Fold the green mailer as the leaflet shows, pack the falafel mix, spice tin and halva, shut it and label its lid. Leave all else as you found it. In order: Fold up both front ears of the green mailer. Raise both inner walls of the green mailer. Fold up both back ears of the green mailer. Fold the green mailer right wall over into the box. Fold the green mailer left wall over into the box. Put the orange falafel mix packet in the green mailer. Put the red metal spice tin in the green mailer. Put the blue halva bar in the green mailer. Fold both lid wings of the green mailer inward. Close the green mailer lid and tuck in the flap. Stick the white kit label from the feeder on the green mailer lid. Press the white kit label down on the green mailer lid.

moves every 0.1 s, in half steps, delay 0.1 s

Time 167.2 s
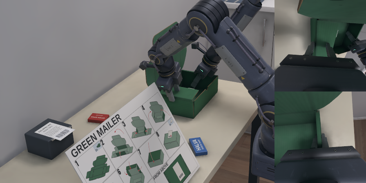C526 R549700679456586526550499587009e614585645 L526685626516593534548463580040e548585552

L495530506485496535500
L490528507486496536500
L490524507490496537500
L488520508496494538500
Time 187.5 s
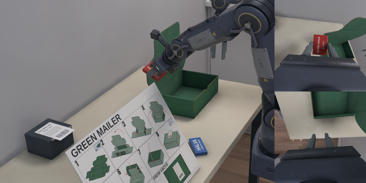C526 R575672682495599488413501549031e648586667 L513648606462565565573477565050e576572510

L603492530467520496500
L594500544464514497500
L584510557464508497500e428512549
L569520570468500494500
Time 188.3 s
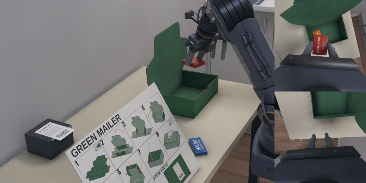C526 R575672682495599488413501549031e648586666 L544653629473590535577498564050e556577533

L522556584488478492500
L516558582492474492500
L513560580498472495500
L511564579500470496500
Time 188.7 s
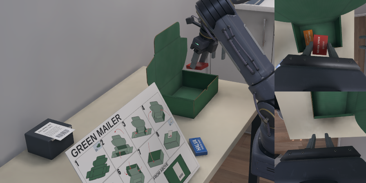C526 R575672682495599488413501549031e648586666 L549665648474594521565502576050e552586561

L509562574500472496500
L506538546500482496500
L502510514
L497496497
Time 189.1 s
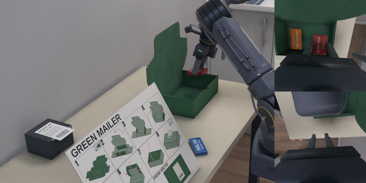C526 R575673682495599488413501549031e648586666 L551677663473595514550501587050e555596580

hold
L499498497502500501500
hold
L501520498
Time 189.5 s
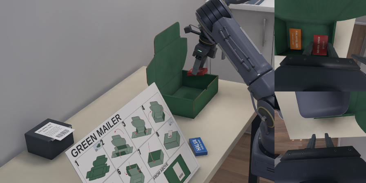C526 R575672682495599488413501549031e648586666 L551677663473595515550500587050e555596580

L498560499e486526518
L496590498502500501500e482538525
L498596499
L502576496
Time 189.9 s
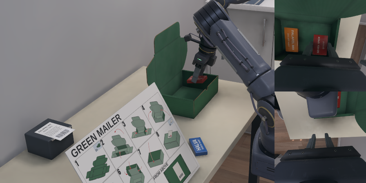C526 R575672682495599488413501549031e648586666 L550689663473595516550500587050e553600583

L502550496
L502526496500500500507
hold
L501502498
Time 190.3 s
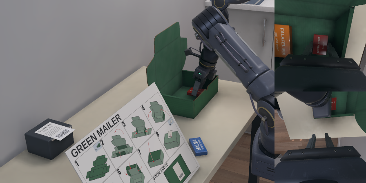C526 R576672682495599488413501549031e648586666 L550701663472595516550500587050e553605587

hold
hold
hold
L499452497
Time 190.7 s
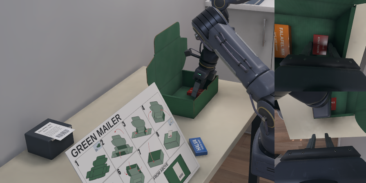C526 R575672682495599488413501549031e648586666 L550701663473595516550500587057e553605588

L501406494501502498505
L500392480499506497500
L498410460497510497500
L496450430493516497500e475464432
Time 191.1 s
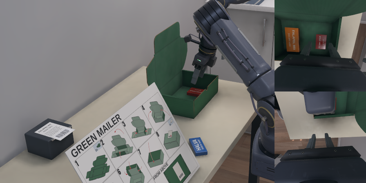C526 R576672682495599488413501549031e648586666 L550684660474595516552500585062e553598581

L496484402491524496500
L495502388492528494500
L495502384492530494500
L496502386492528494500
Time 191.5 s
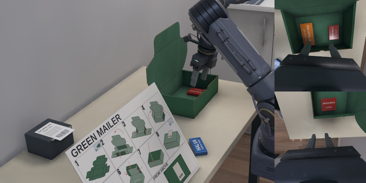C526 R575672682495599488413501549031e648586667 L549680640480597515567502574062e548590564

L495504388490528493500
L492508385490528493500
L491510387490528493500e497488409
L490514384490530493500
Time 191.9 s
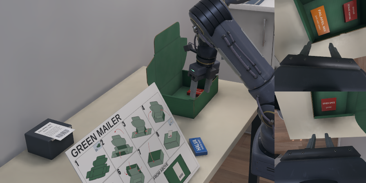C526 R575672682495599488413501549031e648586667 L548681616487598512581503559062e546584544

L488516385490530493500
L486518389492528494500
L484522388492528494500
L483522390490530493500
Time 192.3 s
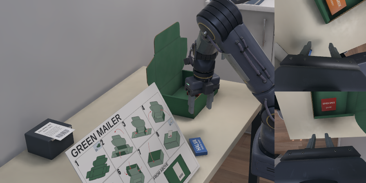C526 R575672682495599488413501549031e648586666 L545685592494600508592502540062e549581525

L482522393489530495500
L482524393491530496500
L481524400492526494500
L489514436493516497500
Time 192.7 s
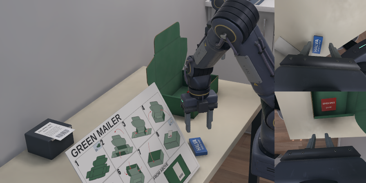C526 R575672682495599488413501549031e648586667 L541691568499600502598500519062e557579513

hold
L501500498500502500500
hold
hold
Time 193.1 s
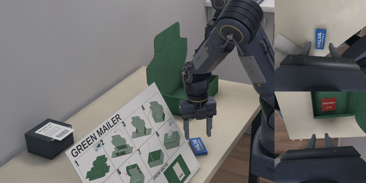C526 R575672682495599488413501549031e648586667 L540692563501600500599499514062e559579510

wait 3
L502498501
hold
hold
L500500500
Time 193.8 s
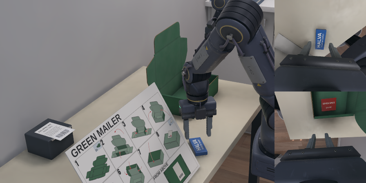C526 R575672682495599488413501549031e648586667 L540692563501600500599499514062e559579511

hold
L502516501499500502500
L502544501e450526509
L502556501
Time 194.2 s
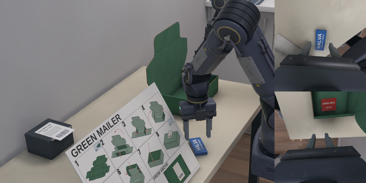C526 R575672682495599488413501549031e648586667 L540695564500600500599500514062e557579511

L503546499
L503524499
hold
L501500498
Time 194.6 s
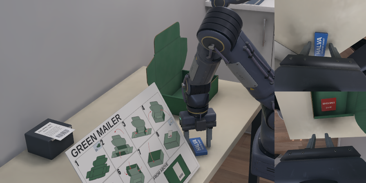C526 R575672682495599488413501549031e648586666 L540703564500600500599500514062e548585513

L501500498499500502476
hold
hold
hold
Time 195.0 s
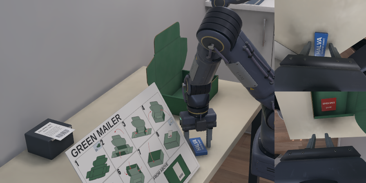C526 R575672682495599488413501549031e648586667 L540703564500600499599501514059e548585514

hold
hold
hold
L503498499502500501497
hold
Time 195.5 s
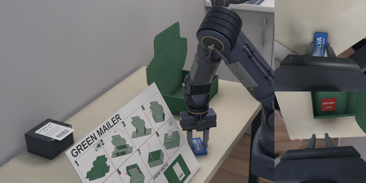C526 R575672682495599488413501549031e648586667 L540703564500600499599501514040e548585514

L501498498500500500500
hold
hold
L502462521501494498500
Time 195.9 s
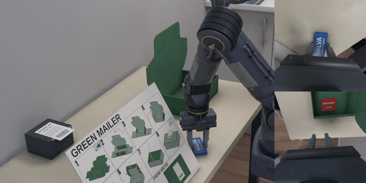C526 R575672682495599488413501549031e648586667 L540703564500600500599500514040e548585514

L501428542501486498500
L500422570502478501500
L499440587500470500500
L498452598500468500500
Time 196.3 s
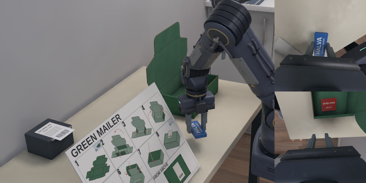C526 R575672682495599488413501549031e648586667 L539690575500600500597500526040e553581515

L501454601500468500500
L509460603500468500500e465518563
L513468604502466501500e466522572
L512480606502466501500
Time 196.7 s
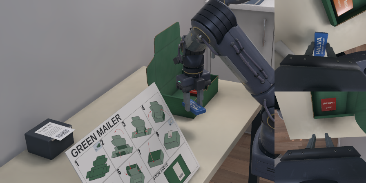C526 R575672682495599488413501549031e648586666 L540681599500600500586500551040e544585530

L509488609502468501500
L506496610501468498500
L506498610500468500500
L506498610502468501500
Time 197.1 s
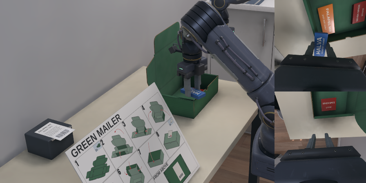C526 R575672682495599488413501549031e648586666 L542680623500600499571500571040e541591551

L505498607502468501500
L505498607502468501500
L504498600502470501500e514542587
L503498563502482501500e507530553
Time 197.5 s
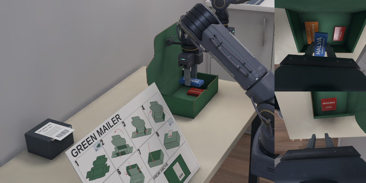C526 R575672682495599488413501549031e648586666 L543679644500600499555500584040e542596566

hold
hold
hold
L501498498
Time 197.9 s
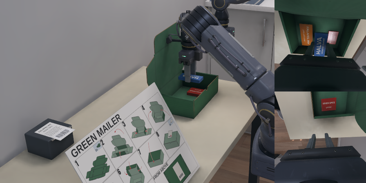C526 R575672682495599488413501549031e648586666 L543680649500600500550500586040e543600573

hold
L501518498
L499552497500498500500
L497580497
L499590497
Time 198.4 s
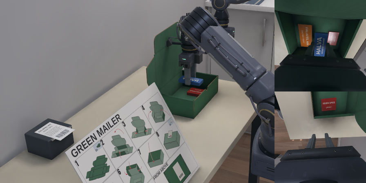C526 R575672682495599488413501549031e648586666 L543685649500600500550500587040e543602574

L501578498
L502552496
L500526496502500501507
hold
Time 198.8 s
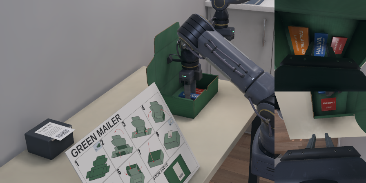C526 R575672682495599488413501549031e648586666 L543702649500600500550500587040e541608578

L501500498
hold
hold
hold
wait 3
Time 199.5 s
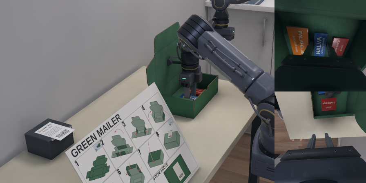C526 R575672682495599488413501549031e648586666 L543702649500600500550500587047e541608578

L500498496
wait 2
L501498498
R497496501 L501490498
R483488519 L503454499e500490489
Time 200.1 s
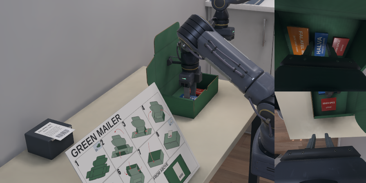C526 R575672682495599488413501549031e648586666 L542702649500600500550500587047e540608578

R467478536 L503414499500500500485
R459472543500502500500 L498396495498502499500
R458470540 L494402489500508500500
R457466538503502499500 L489422480503520499500
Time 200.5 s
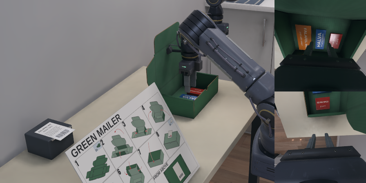C526 R569669689495599488413502550031e643589669 L543687649500600500550500586047e542603574

R457460533 L483442470503532499500
R457454529 L479452464502536501500
R459450523 L478454462502538501500
R461448520 L478456462502538501500
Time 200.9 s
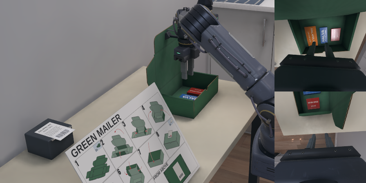C526 R559659697495599489414502550031e632595671 L538672643500600502569499572032e541596563

R460446517502502501500 L475454463504538502500
R458452510 L479456464504538502500e488492458
R456458500 L478454462503538499500
R456478476500502500500 L476456461503536499500
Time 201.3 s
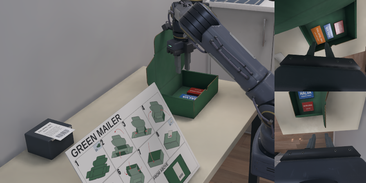C526 R551650700495599489414501551031e624598671 L534664636500600504585498553032e540593556

R461498459 L477454463504538502500
R480504467 L476456465504538502500
R493502486 L473458468502538501500
L468466473502536501500
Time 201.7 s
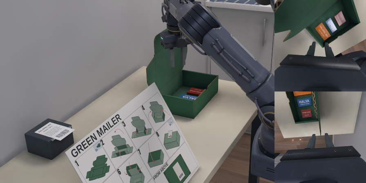C526 R543648695495599489414501552031e617600668 L529654628501600507596497527032e539591547

L462468477504538502500
L455470482504538502500
L451474487502538501500
L449480491502538501500
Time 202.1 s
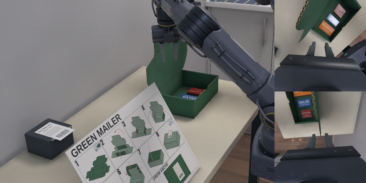C526 R543648695495599489414501552031e616600668 L519647623503600508600497496032e537592543

L444482493504538502500
L445486495504538502500
L450492500504538502500
L462512507504538502500
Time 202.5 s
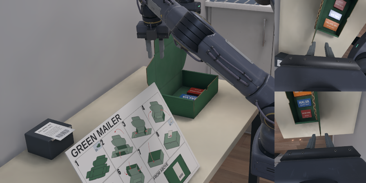C526 R543648695495599489414501552031e616600668 L508643622505599509596498471032e534596544

L475528513504536502500e476536520
L488524508502522501500e482526512
hold
R503498497 L503498499
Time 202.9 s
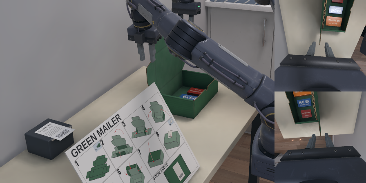C526 R543648695495599489414501552031e617600668 L502648624507599510586499450032e530602547

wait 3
L503498499
hold
hold
R500532496499496502500 L505532502500498500500
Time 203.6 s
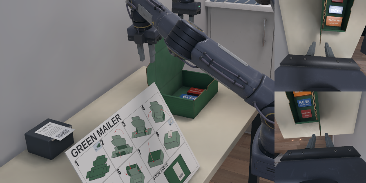C526 R543648695495599489415501552031e617600668 L502648624507599510586499449032e530601547

R496558494499494502469 L508560506498498499468
R498546495500496500500 L505550504
R500516496 L502518501
R502502496
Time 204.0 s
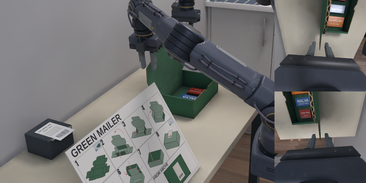C526 R542656694495599489413501549029e618601669 L503656625507599509587498450032e529604547

hold
hold
R503498499500502500500 L503498499500498500500
R509498495500514500500 L509498495502484501500
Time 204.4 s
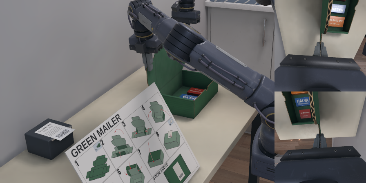C526 R542657694495599489413501549002e618601669 L503657625507599509587499450002e528604547

R513498490502528501500 L514498493502470501500
R516498488501536503500e528482501 L519498491502464501500
R516498488501538503500 L518498493502464501500
R515498487501536503500 L518498493501464503500
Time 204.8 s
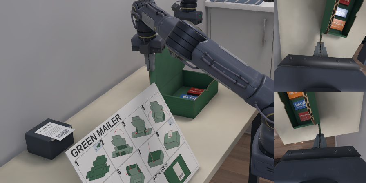C526 R544657693492599491423500563002e622598669 L505657624504599511594500466002e530601544

R515500487501536503500 L518500495503464503500
R514500484500538504500 L520500494503464503500
R514500484500538504500 L521500496503464503500e510486487
R514500484502536505500 L521500496504462502500e511486490
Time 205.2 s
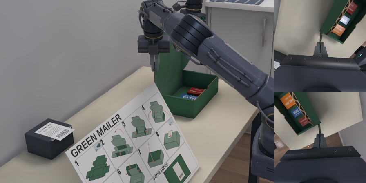C526 R548657690487599495445497584002e630591666 L509657623498599513600503495002e534595540

R513500482502536505500 L521500498504462502500
R513500482500536504500 L521500498505464504500
R511500481500536504500 L521502498505464504500
R511500481501536507500 L522502501505464502500
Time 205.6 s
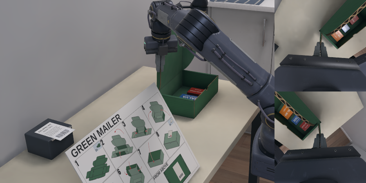C526 R550657687483599499467495594002e634587664 L513657623492599515598505519002e537592538

R509502480501538507500 L522502501505464502500
R509502480499536506500 L522502501507464503500
R506502481499534506500 L521502503507466503500
R506502481499536508500 L520502504507466503500
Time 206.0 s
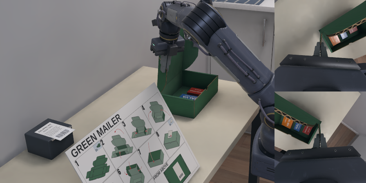C526 R551658683478597505494494600002e638583659 L517658623485598516589506545002e542587538

R506502481499536508500 L520504504507466503500
R504502480499536508500 L520504504509464504500
R504502480499534508500 L519504506509466504500
R503504479499534508500 L517504505510466502500e508494508
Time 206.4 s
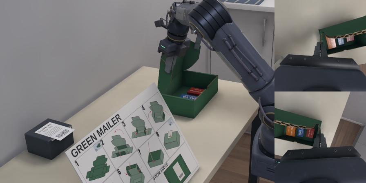C526 R552659679474596512524495597002e641579654 L521659624477596517572505570002e547584539

R503504479498536510500 L518504508512464503500
R503504479498536510500 L516504507512466503500
R502504481499532513500 L516506507511468505500
R509510484505520518500 L520512500514480513500
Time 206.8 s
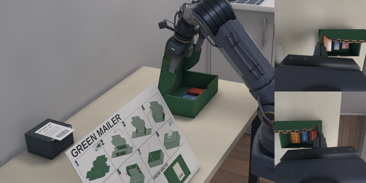C526 R553660675470594517546498589002e642577651 L524660626471594517554501584002e548582540

R517518486511506525500 L524518491516492523500
R524522485516500527500 L524524485516500527500
R524522486517500525500 L522524486516500527500
R518522488515500524500 L519524487515500526500
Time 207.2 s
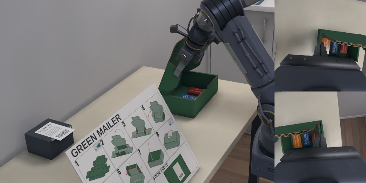C526 R556664672454585528554501584002e650573645 L529664624454585526546498589002e555578539

R516520489513500521500 L517522490512500523500
R510512491506500511500 L511514494507500514500
R505506494502500505500 L506506496504500506500
hold
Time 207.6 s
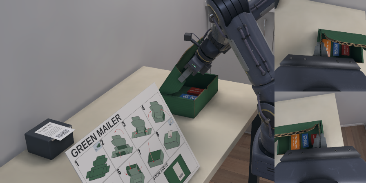C526 R559668671444576534553502585002e650572641 L532668623443576532547498588002e558577541

R500500496
R500500496501500498528
R503500497
R508498497500498500500
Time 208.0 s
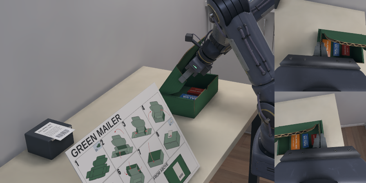C526 R559668671443575534554502584002e650572641 L532668623443575532547498588002e558577541

R527472488498498499500 L505500498
R552440477499498497540 L510500498500498500500
R560432478495498491540 L512500497
R557444484489494484540
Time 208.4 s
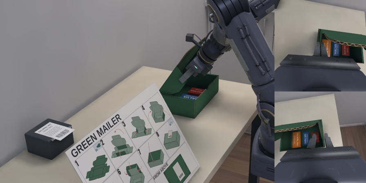C526 R566660667444576533552502585043e666571639 L533668623443575532546498589002e558577542

R540450483486486483540 L501502498503498503500
R518450475483476490540 L504510495507498510500
R500448470482468496500 L507516494509500515500
R492448468483466499500 L510520493510500517500
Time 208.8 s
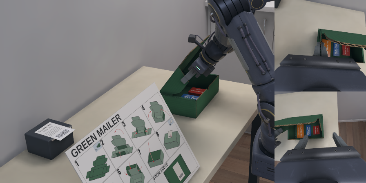C526 R573650664448583520544506590093e674572636 L534669622440573533546498589002e558577543

R488452468483466499500 L510522493512500518500
R487458470481466498500 L510522493511500520500
R482474472482466501500 L510522493511500520500
R473490477482466501500 L510524493512500518500
